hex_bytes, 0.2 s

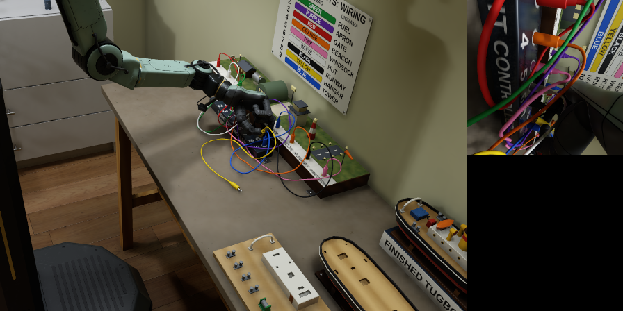R 180 851 1238, 44 43 -79, 88 -5 47, 0, tips 22 44 128, 25 66 131, 8 54 75, -13 52 67. Base. Camera 916, 6 60 79, 99 -10 0

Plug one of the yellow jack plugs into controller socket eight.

8377FD816800800800FFF800800800800800800800800800800800800800800800
